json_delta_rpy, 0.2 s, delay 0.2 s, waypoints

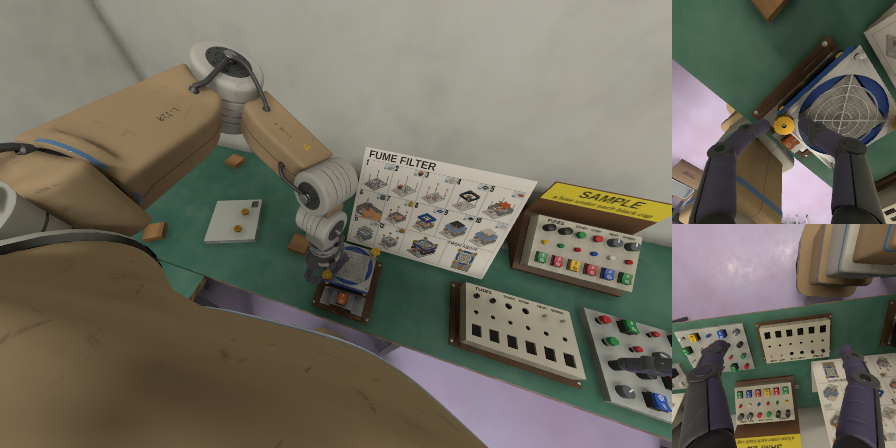R 271 -365 312, 0 0 -100, 0 100 0, 126, tips 0 -74 146, 0 74 147. L 267 160 100, 0 0 -100, 85 -53 0, 32, tips 0 25 146, 0 -24 147. Base. Head 28 55. Camera 80 32 645, 50 27 -82, 47 -88 0

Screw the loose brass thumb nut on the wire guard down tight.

{"right": {"position": {"x": 0.3, "y": 0.5, "z": -0.1}, "rotation": {"roll": -0.4, "pitch": 0.1, "yaw": 0.0}, "index": {"index_x": 0.0, "index_y": -0.1, "index_z": 0.0}}, "left": {"position": {"x": 0.0, "y": -0.3, "z": 0.1}, "rotation": {"roll": 0.1, "pitch": 0.0, "yaw": 56.5}, "grip": 0.25, "thumb": {"thumb_x": 0.0, "thumb_y": -0.5, "thumb_z": -0.9}, "index": {"index_x": 0.0, "index_y": 0.1, "index_z": 0.1}}, "head": {"pan": -0.5, "tilt": -0.5}}
